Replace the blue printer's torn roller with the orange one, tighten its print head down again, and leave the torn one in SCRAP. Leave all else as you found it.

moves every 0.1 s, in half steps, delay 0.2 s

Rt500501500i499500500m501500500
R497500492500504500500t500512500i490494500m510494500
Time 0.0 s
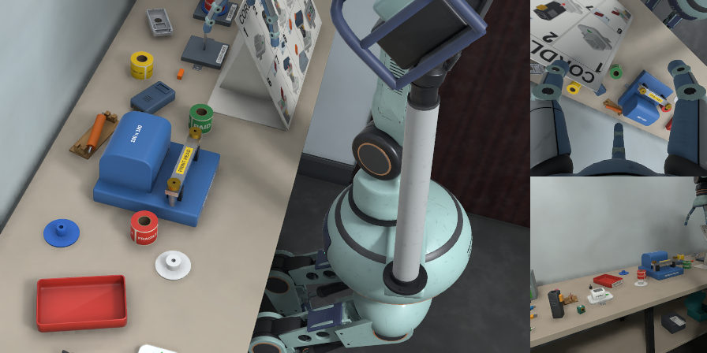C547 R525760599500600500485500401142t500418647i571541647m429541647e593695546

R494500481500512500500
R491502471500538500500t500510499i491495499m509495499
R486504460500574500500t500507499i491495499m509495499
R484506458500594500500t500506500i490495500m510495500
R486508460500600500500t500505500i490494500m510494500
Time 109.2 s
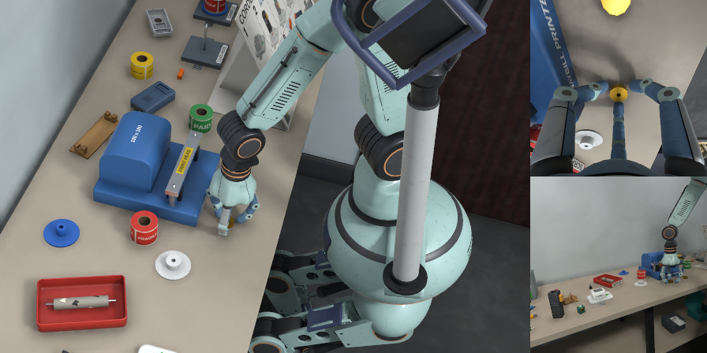C547 R526831523500600500572500431033t500476647i522512647m479512647e573700546

Rt500506497i491495495m509494495
Rt500511494i485491491m515491491
R500498500t500514493i483490490m517490490
R500488500
R500476500500498500500m518490489
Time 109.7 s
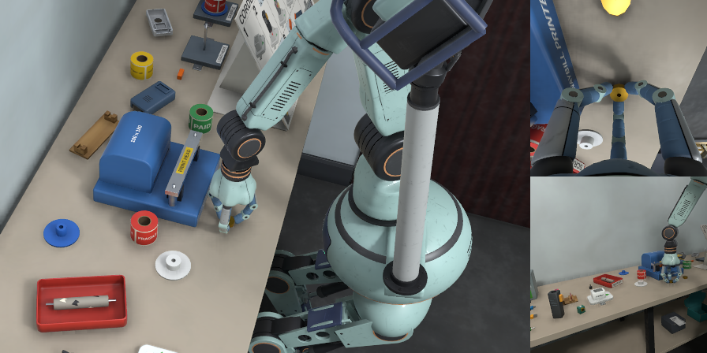C547 R526831523500600500572500431021t500481646i517509646m484509646e573700546

R500454500500486500500i483491490
R500432500500474500500t500513493
R500422500500466500500
R496418500500460500500
R486422501500456498500
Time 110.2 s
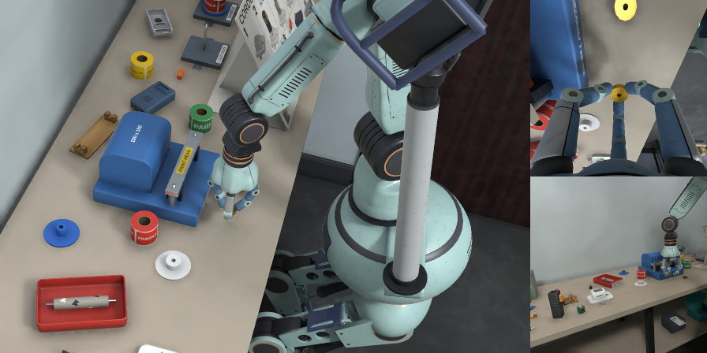C547 R526819523500600500581500441021t500482646i516509646m485509646e582697549

R468428503500454498500
R439452506500454500500
R415474507500450500500
R403492508500450500500
R409502506500454500500
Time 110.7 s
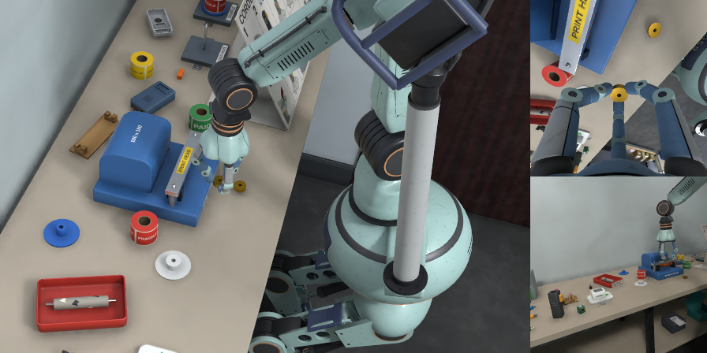C547 R516801524500600500598500481021t500482646i516509646m485509646e589696551

R429510507500464500500
R449516505500476502500
R472518501500488502500
R490518501
hold
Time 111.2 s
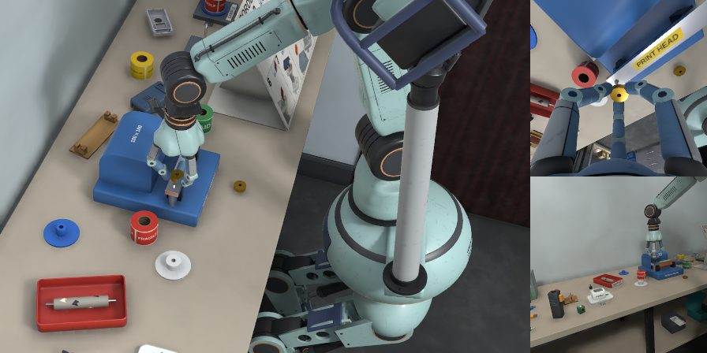C547 R497803526501600500599499514021t500482646i516509646m485509646e571700547

hold
hold
R500508498
R500516498
R500516500
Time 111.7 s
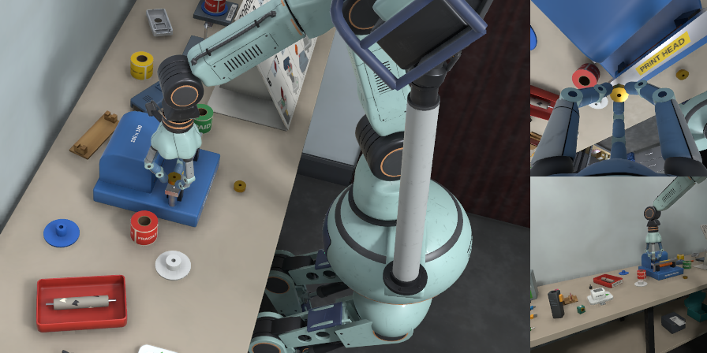C547 R496805526500600500599500515021t500482646i516509646m485509646e570701546

R500512500500502502500
R500508500500524500500
R500502500500550500500
R500502502500582500500
R500502502500606500500i482492490m517488489
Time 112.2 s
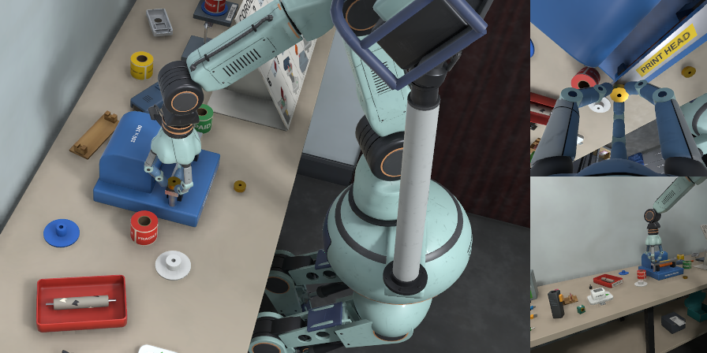C547 R496808526500600500600500502021t500482645i517509646m485509646e568702546

R500502500500616500500
R500502500500618500500
R500502500500616500500
R500502500500618498500
R500502500500618498500
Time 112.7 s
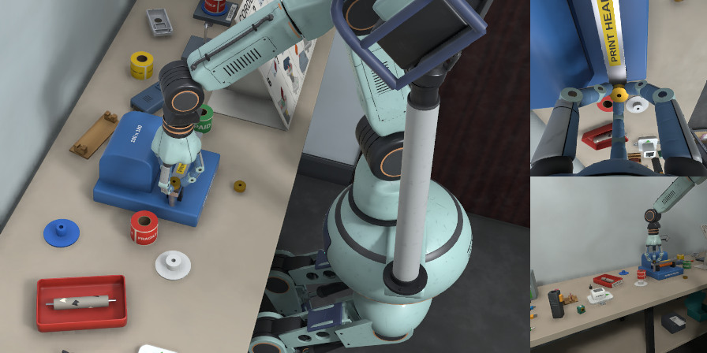C547 R496808526499600500555500416021t500482646i516509646m484509646e569702546

R500502500500618500500
R500502500500618500500
R500502500500616500500
R498502500500616500500
R498502500500618500500
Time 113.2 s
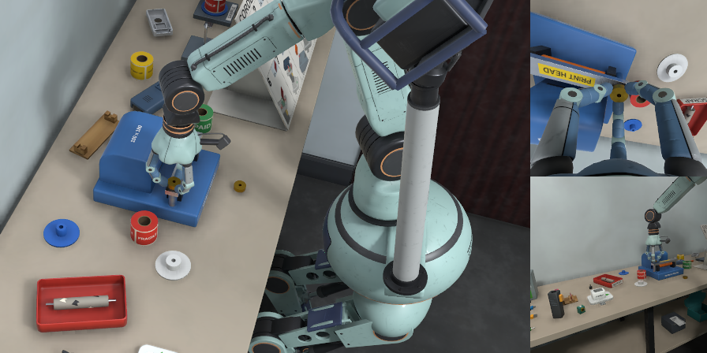C547 R496808526500600500449500414021t500482646i516509646m484508646e569702546

R498502500500618498500
R498502500500616500500i483492491m518491490
R498502500500618500500
R500502500500620500500
R498502500500620500500
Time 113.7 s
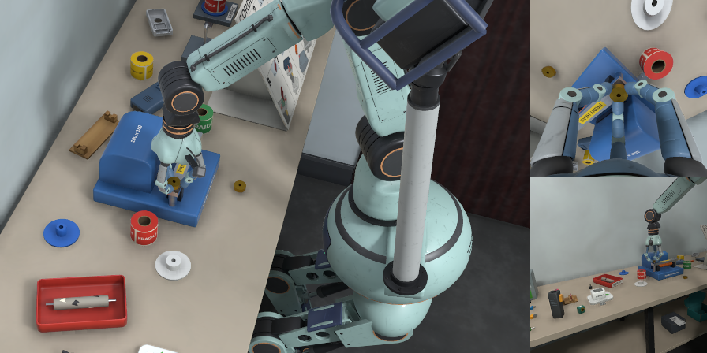C547 R496808526500600500400500508021t500481646i516509646m485508646e568702546

R498502500500618500500
R498502500500618500500
R498502500500616500500
R498502502502616500500
R498502502502616500500
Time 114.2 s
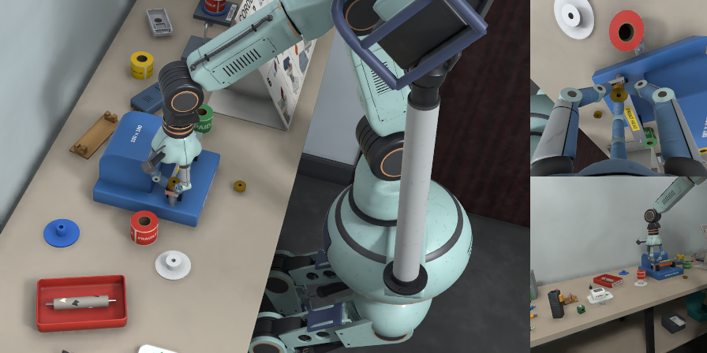C547 R496808526500600500464500593021t500481646i516509646m484509646e568702546

R498502500500618500500
R500502502500618500500
R500502502500618500500
R500502502502608500500
R500502502502568500500
